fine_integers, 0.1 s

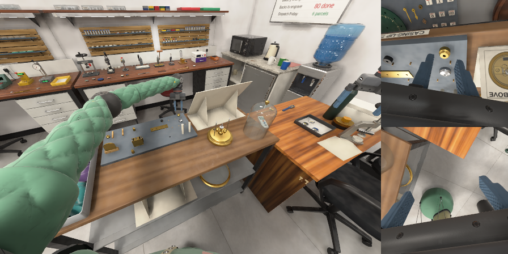R 618 -624 322, 1 0 -100, -40 -91 0, 110. L 951 149 64, -39 -4 -92, 10 -99 0, 35. Base. Head 4 41. Camera 148 1 601, 75 5 -66, 7 -100 0
61763,-62355,32191,-30732,6484,-91,11000,95057,14890,6397,30568,1555,-6249,3544,0,0,0,682,7150

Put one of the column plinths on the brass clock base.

61733,-62401,32180,-30727,6484,-91,11000,94870,14964,6164,30577,1581,-6220,3544,0,-2,-1,683,7147
